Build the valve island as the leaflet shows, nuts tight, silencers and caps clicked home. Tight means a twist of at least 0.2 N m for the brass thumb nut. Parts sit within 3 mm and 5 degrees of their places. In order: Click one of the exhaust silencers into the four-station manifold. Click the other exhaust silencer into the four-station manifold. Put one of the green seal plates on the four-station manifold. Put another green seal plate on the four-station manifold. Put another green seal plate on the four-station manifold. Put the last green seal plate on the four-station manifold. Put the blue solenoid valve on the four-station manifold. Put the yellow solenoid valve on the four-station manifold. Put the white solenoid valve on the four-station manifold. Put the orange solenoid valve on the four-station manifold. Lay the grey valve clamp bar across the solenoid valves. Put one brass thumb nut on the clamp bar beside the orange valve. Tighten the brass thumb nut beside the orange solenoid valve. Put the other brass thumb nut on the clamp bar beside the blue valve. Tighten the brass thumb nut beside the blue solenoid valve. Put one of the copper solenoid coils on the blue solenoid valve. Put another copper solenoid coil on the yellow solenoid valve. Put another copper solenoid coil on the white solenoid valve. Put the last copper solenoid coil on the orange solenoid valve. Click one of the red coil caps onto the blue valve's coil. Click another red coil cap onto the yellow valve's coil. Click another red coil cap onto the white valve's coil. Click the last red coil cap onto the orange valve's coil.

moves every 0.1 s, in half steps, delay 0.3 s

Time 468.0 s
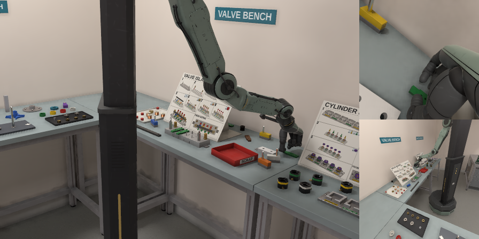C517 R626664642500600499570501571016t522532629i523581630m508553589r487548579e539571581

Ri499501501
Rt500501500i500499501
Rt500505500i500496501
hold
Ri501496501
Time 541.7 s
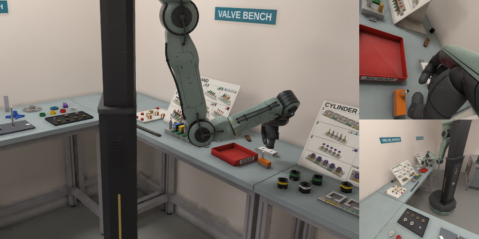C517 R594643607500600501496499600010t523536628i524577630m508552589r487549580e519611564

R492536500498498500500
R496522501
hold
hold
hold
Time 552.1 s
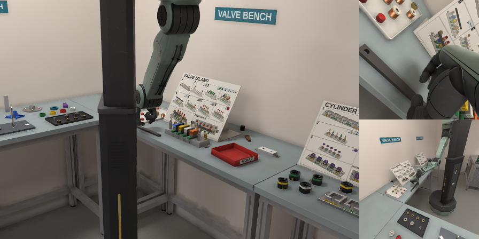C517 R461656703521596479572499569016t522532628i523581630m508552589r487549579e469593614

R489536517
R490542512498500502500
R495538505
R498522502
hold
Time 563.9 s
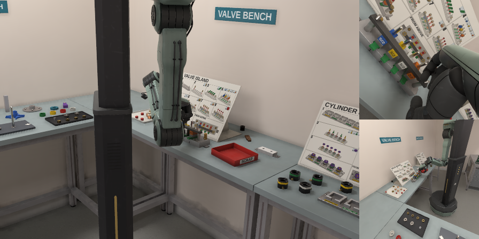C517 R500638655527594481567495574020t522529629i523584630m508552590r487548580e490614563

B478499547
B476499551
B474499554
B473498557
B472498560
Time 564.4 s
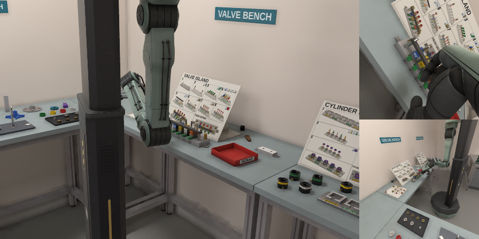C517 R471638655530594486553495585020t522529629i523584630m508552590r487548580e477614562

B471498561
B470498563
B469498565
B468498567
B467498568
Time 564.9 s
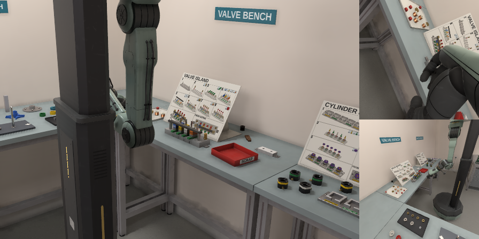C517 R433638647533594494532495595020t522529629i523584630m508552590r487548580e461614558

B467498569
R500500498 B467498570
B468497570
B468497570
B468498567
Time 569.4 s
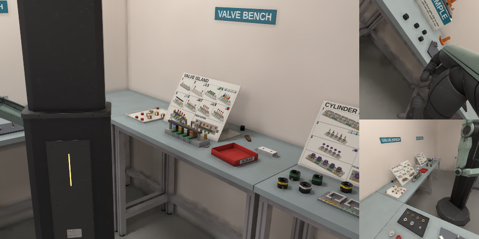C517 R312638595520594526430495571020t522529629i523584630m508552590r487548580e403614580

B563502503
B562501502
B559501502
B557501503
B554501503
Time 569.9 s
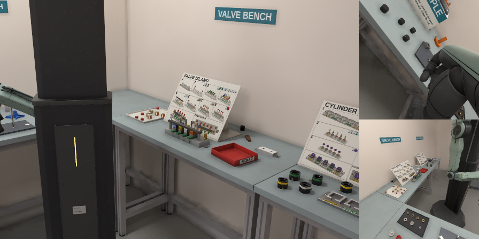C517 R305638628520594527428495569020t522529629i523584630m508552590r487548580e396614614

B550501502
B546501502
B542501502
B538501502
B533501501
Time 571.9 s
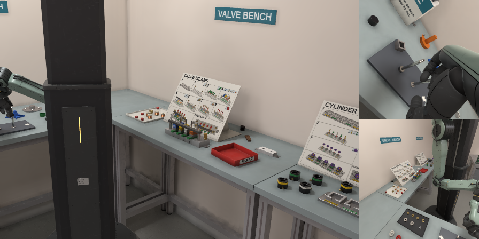C517 R294638674519594527427495568020t522529629i523584630m508552590r487548580e386614662

R536498574497532503500
R540498579497536503500
R540498581498536502500
R540500581498536502500
R540500581498536502500
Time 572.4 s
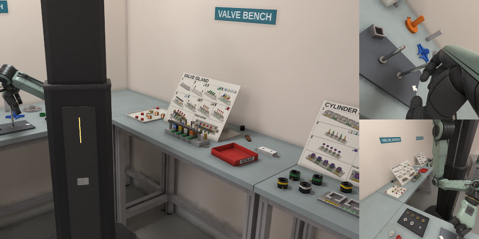C517 R302638690523596518446497584020t522529629i523584630m508552590r487548580e389614663

R542500581500536502500
R544500579501536504500
R549502575501536504500
R555502572500538502500
R562506568500538502500
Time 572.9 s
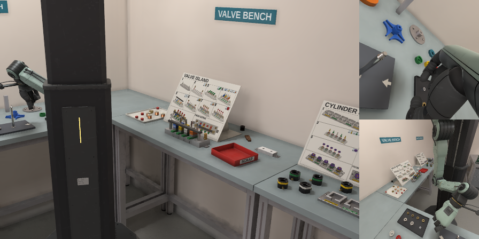C517 R314638712524597507478498598020t522529629i523584630m508552590r487548580e389614662

R567508563502536502500
R572510556502536502500
R574512549502536502500
R579514542502536502500
R582516538502536502500
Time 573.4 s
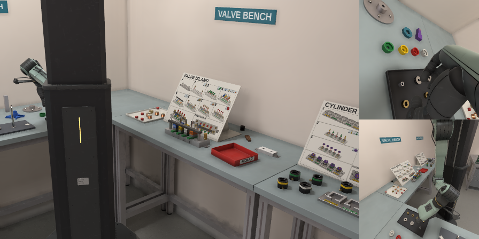C517 R332640729522597497514500599020t522529629i523584630m508552590r487548580e389614661

R583516535502536502500
R583516533502536502500
R585516533502538502500
R585516535502538500500
R585516535502536500500
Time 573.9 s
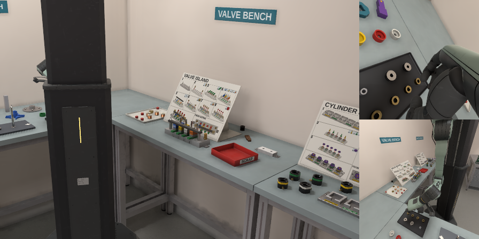C517 R354644739517598491546500589020t522529629i523584630m508552590r487548580e392613658

R585516533504536501500
R583518533504536499500
R583516533504536499500
R583516535504538499500
R585516533504538499500
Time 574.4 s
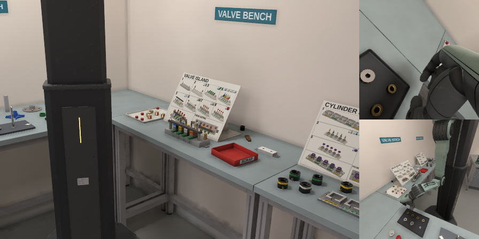C517 R377649748511599487574501567020t522529629i523584630m508552590r487548580e389614658

R585514533504536499500
R586512530504536499500
R586510530504536499500
R586508528503536497500
R588506526505536497500
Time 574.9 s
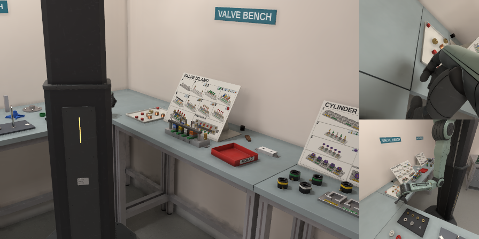C517 R400653757504599486593501537020t522529629i523584630m508552590r487548580e386614667

R587504524505536497500
R587502524503536497500
R589500522503536497500
R589498522505536497500
R588496520505536497500
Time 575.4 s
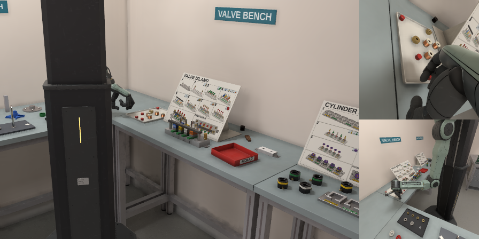C517 R424655764500599489600501503020t522529629i523584630m508552590r487548580e388612680

R588496518503536497500
R588496518503536497500
R588498520505536497500
R588498520505536497500
R588496520503536495500
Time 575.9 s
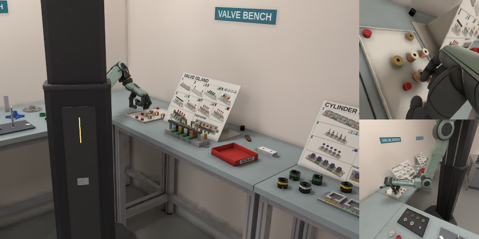C517 R449654769497600493595500469020t522529629i523584630m508552590r487548580e396608696

R586496518503536495500
R586496518505536497500
R583496517505534497500
R573496515503528495500
R556496512503522497500
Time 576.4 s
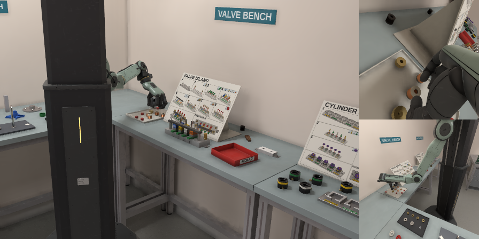C517 R473654774498600498578500438020t522529629i523584630m508552590r487548580e411597713

R528498506502512498500
R508498500
hold
R498498500502500500500
hold
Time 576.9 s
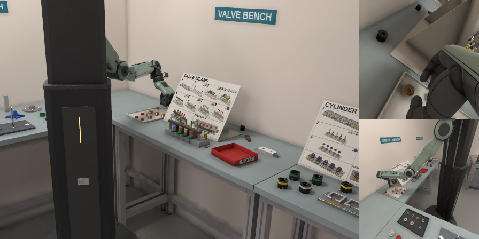C517 R485654776500600499567500425020t522529629i523584630m508552590r487548580e420588722

hold
R508520500
R515538503
R513542503
R507534503
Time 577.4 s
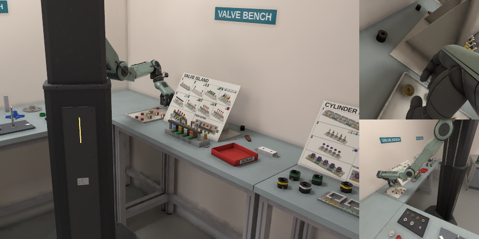C517 R486655777500600500567500425020t522529629i523584630m508552590r487548580e420588722

R502522500
R500506500500500498500
R500498498
R500498500500500500500
Rt500502500i500498500
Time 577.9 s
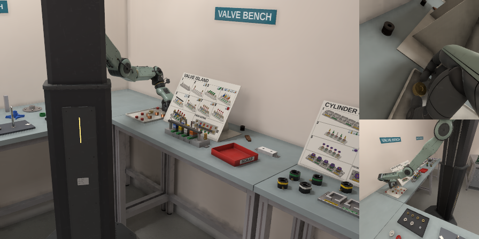C517 R488663777500600500567500425020t522529629i523584630m508552590r487548580e422584725

Rt500505500i500495500
hold
Ri501495500
Ri501495500
Rt500501500i501495500
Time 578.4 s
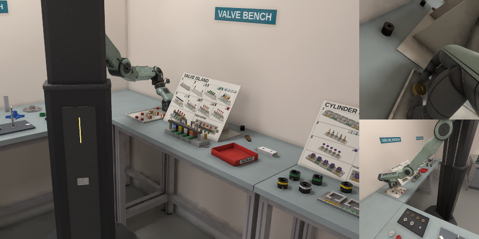C517 R488663777500600500567500425014t522533629i523580631m508552590r487548580e422584725

Rt500499499i500499499
Rt501502498i500498498m500500498r500500498
Rt501505498i501495498m500499496r500500496
Rt501506498i501494498
Rt500506498i501493498m500500496r500500496
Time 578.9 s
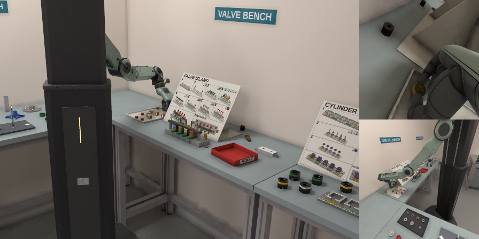C517 R488663777500600500567500425012t522533628i524576630m508553589r487548579e422584725

Rt500507498i501493497m500500496r500500497
Ri501492497m500500496r500500497
Rm500500496r500501497
Rm500500496r500501497
R500496500
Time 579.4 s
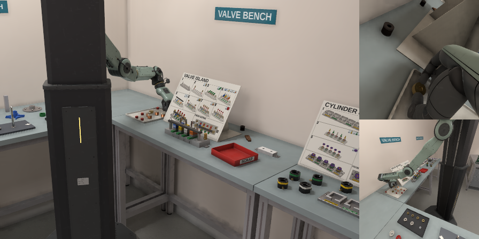C517 R488663777500600500567500425009t522535628i524575630m508552582r487548573e422584725

R500480500498494498500m500501497r500501497
R500460500498488498500
R498440500497482497500
R498426500495474495500m500501499r500502499
R498416500492470493500
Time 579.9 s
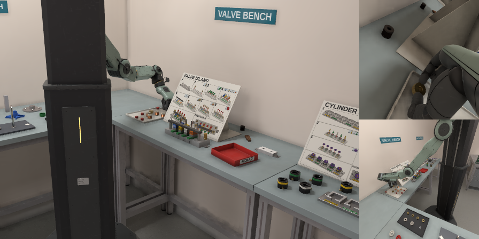C517 R488658777501600499570498429010t522535629i524575631m508553577r487550568e421587723

R498412500492468493500
R498410500493466495500
R498408500491466496500
R498406502491466496500
R498404500491466498500
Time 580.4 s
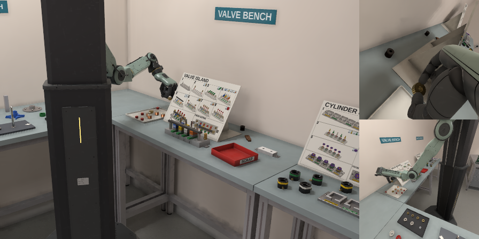C517 R488635777507600495587491451010t522535629i524575631m508554576r486552567e415594716

R500402500491466498500
R501400496491466498500
R504406479492468500500
R508420459494468499500
R512454432494468499500
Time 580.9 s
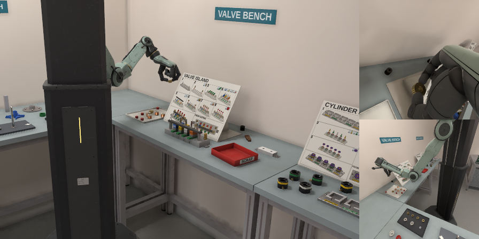C517 R488608777512599490598486483010t522535629i524575631m508554576r486552567e414595715

R513488411492468502500
R515520401492466502500
R517536400492466502500
R519542400493468504500
R519540400495468505500
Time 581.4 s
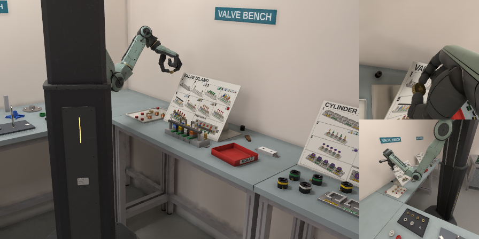C517 R491599757516598488598486515010t522535629i524575631m508554576r486552567e415602702

R521538399495468505500
R523536399495470505500
R524532401497470505500
R522528405497472505500
R524526405497474505500
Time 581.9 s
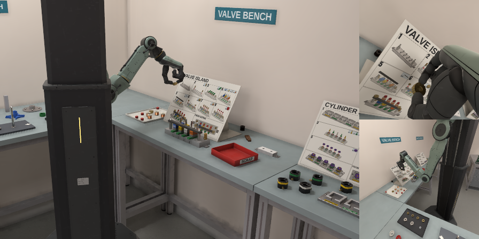C517 R496610729515598488589492546010t522535629i524575631m508554576r486552567e410610679

R526526404497472505500
R529526406497472507500
R531528407498474509500
R533530409500474508500
R536530412499474506500
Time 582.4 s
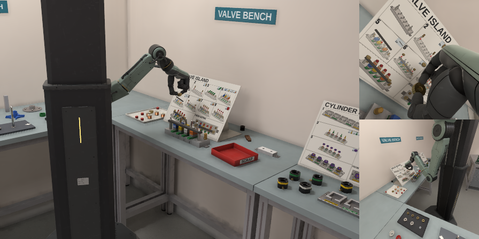C517 R503617703513599490573497568010t522535629i524575631m508554576r486552567e409611668

R539530416499476506500
R542532419502478508500
R543532425502478508500
R546534429502478508500
R546536431504478507500
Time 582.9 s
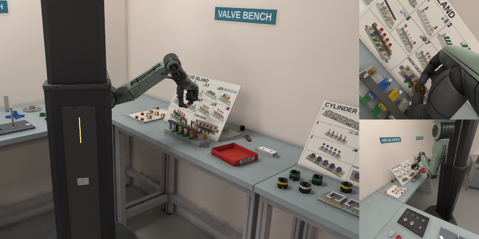C517 R513626679509599494554501584010t522535629i524575631m508554576r486552567e420608660

R543536433504478507500
R535536445503482505500
R524538462503486503500
R512526479500492502500
R503508493
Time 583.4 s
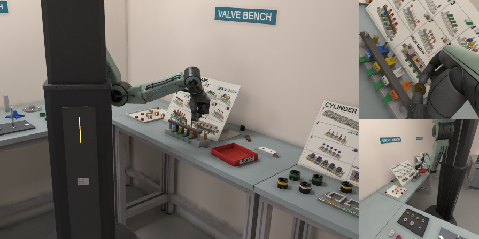C517 R525636661502600499535501594010t522535629i524575631m508554576r486552567e437600651

hold
hold
R500504502498500502500
R500506502497500505500
R500506502
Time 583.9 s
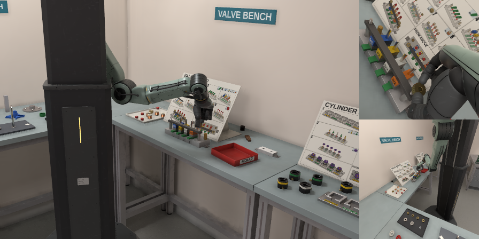C517 R526640658501600499532501595010t522535629i524575631m508554576r486552567e439598649

R500506502
R500508500
R498508500
R498510500
R500510500
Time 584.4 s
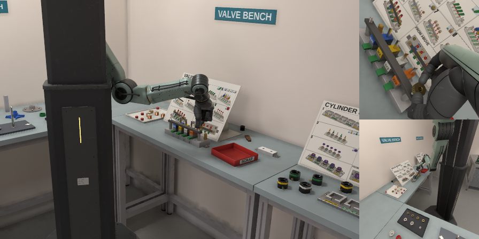C517 R527642658499600498532503595010t522535629i524575631m508554576r486552567e440598649

R500508500
R500504500
hold
hold
R500502500500514500500
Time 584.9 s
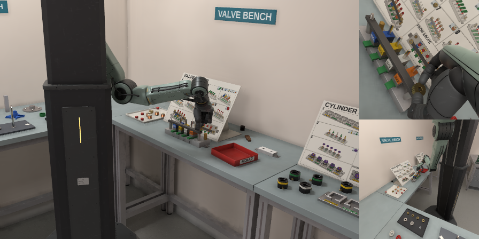C517 R526644658499600498532502595010t522535629i524575631m508554576r486552567e440598649

R500502500500528500500
R500500500500534500500
R500500500500534500500
R500502500500534500500
R500502500500534500500
R498502500500534500500
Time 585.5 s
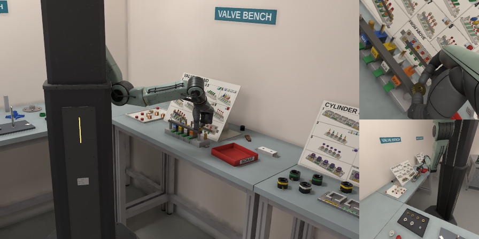C517 R526644658498600498550502586010t522535629i524575631m508554576r486552567e433602651

R498500500500532500500
R500500500498520500500
hold
R498502500500500498500
hold
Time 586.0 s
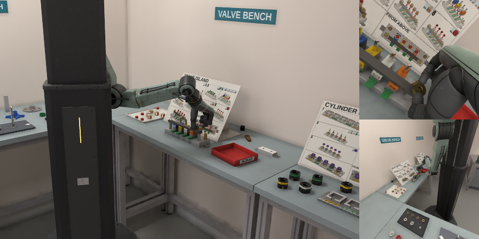C517 R526644658498600499574502567010t522535629i524575631m508554576r486552567e427605653

hold
Rt501504498i501494497
Rt500502499i500498499
Rt500499500i500501500
hold
Rt500499500
Rt500499500i500501500
Rt500496501i499503500
Rt501492501i499508500m500499504r500498503
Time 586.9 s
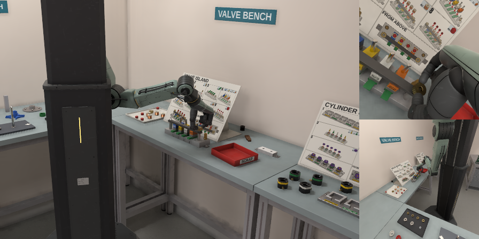C517 R526644658498600499575502566012t522534629i523577631m508554576r486552567e426606654

Rm500499508r500497507
Rt501498499i500503499m500498509r500497508
Rt500502499m500500507r500499507
Rm500500505r500500505
Rr500500503
Rm500500502
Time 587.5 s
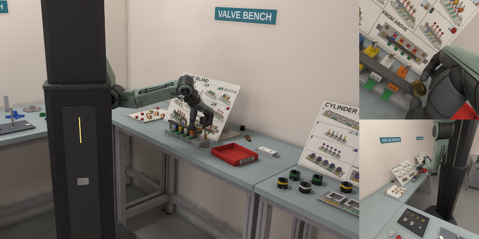C517 R526644658498600499575502566022t523527629i523584630m508552585r487548575e426606654

Rr500500501
R504500501
R525502501502500500500
R538504504503500497500
R509504525
R473504545
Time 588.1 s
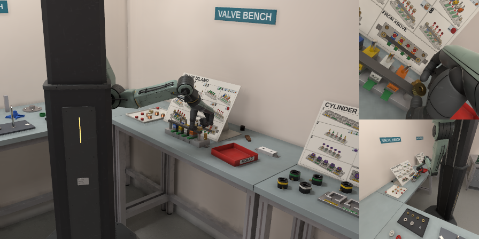C517 R527644658499600499575502566020t522529629i523584630m508552589r487549580e428605653

R447504522t503503498
R447502483t505505497
R485500450500500500500t502502499
R529500447t500500501
R557500481t499499501
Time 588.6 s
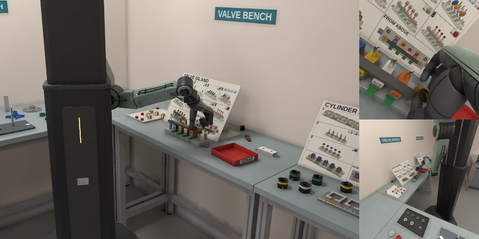C517 R523645661500600500575500567021t522528629i523584630m508552589r487549580e421608654

R555502525i500494499
R514498554i500498500
R466498552
R441500519t505503499i500501501
R443500484t509505497i500501500
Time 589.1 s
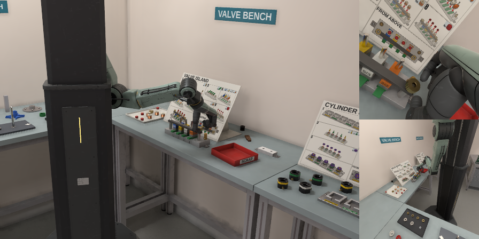C517 R531645658499600500574500567022t521527629i523583630m508552589r487549580e429604653

R486502454t503502499
R530502450t500500499
R557502479t498499501
R554502523t499499500i500495499
R513498552
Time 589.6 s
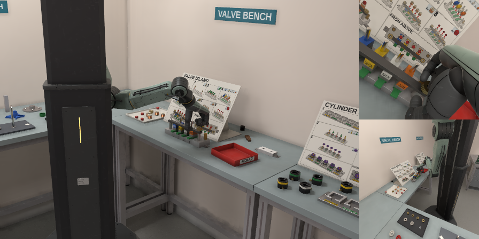C517 R523645657501600501574499567022t524529628i523588631m508552589r487549580e424606652

R469498554
R441500521t505503499
R443500484t507505498
R485502452t502502499
R532502448t499500500
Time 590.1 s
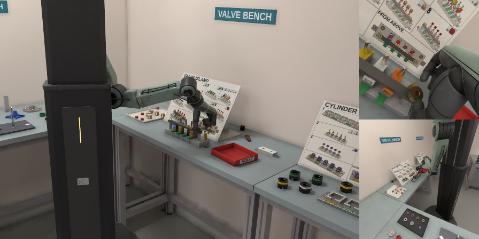C517 R526645661500600501574499567024t520525630i523584630m508552589r487549580e423607655

R557500479i499498500
R554500523
R513498552
R468498552
R442502523t506502499
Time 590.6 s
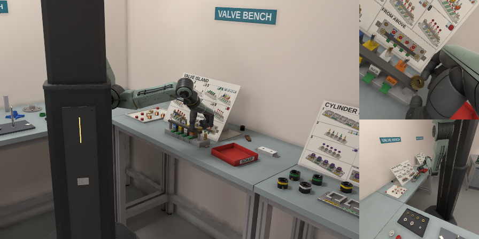C517 R529645656500600501574500567021t522529628i523584630m508552589r487549580e429604652

R443502484t509504498
R485502452t503502499
R530502449t500501500
R557502479t499500500
R554502523i500495499
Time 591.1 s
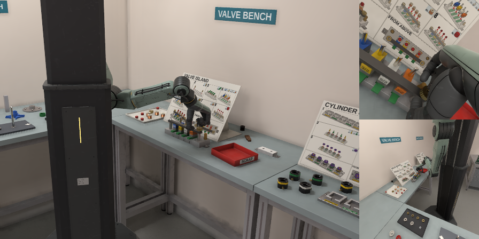C517 R521645659500600500574499567021t523528629i523584630m508552589r487549580e421607654

R513498552
R468498552
R441502521
R443502484t508506498i500501500
R485502452t502502499
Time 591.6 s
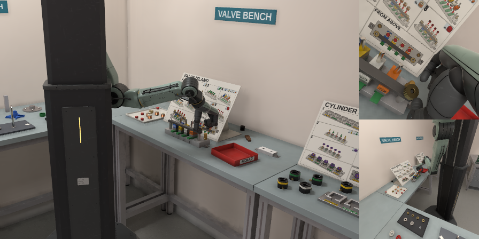C517 R530645659500600500574500567024t515525630i523584631m508552589r487549580e427605654

R532500448
R557500479t499499500
R555500525i500494498
R513498552i500498499
R466498552
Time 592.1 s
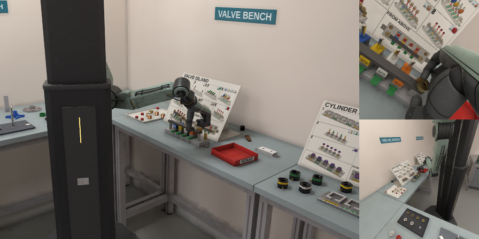C517 R526645654500600500574500567021t523529628i522587631m508552589r487549580e427605652

R439502521t506503499i500501501
R443502484t509505498
R485502452t503502499
R530502449t500501500
R557502479t499499500
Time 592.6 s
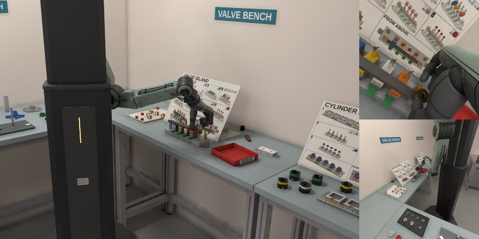C517 R523645661500600500574499567021t522528629i523584630m508552589r487549580e421608654

R554502523i500494498
R513498552i500498499
R469498554
R442502523t505503498
R443502484t508505497
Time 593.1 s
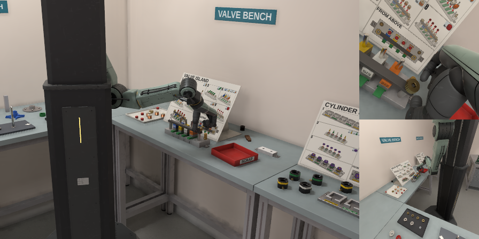C517 R531645658499600500574500567023t521526629i523584630m508552589r487549580e429604653

R485502450t502502499
R530502449
R557500479t499500501
R554500523i500495499
R513498552
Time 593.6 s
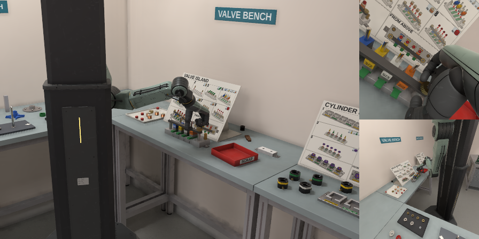C517 R523645657501600501574499567022t523529628i523588631m508552589r487549580e424606652

R466498552
R441502521i500501500
R445502481t508506497
R485502450t502502498
R530502449t500500499
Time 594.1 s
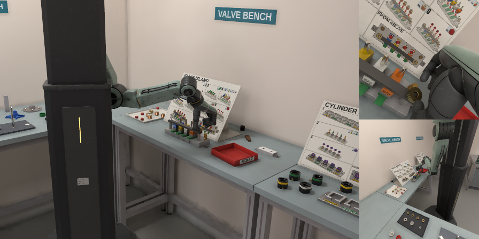C517 R526645662500600501574500567024t519525630i523583630m508552589r487549580e423607655

R557502479t499499501
R555502525i500494499
R513498552i500498500
R466498552
R441500521t506504498
